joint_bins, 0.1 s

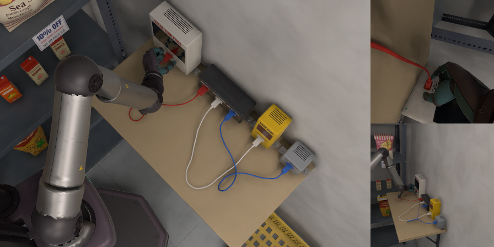R joints -41 57 -17 104 -29 -55 -48, 579 329 50, 86 16 -48, -19 98 0, 28, tips 18 18 125, 15 79 126, 7 44 67, -10 42 59, -22 39 53. Torso joints 733. Camera 269 -247 1275, 18 27 -95, 83 -56 0

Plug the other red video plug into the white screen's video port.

127 120 127 135 126 129 128 102 128 128 128 128 125 128 128 128 129 128 128 130 128 128 128 128
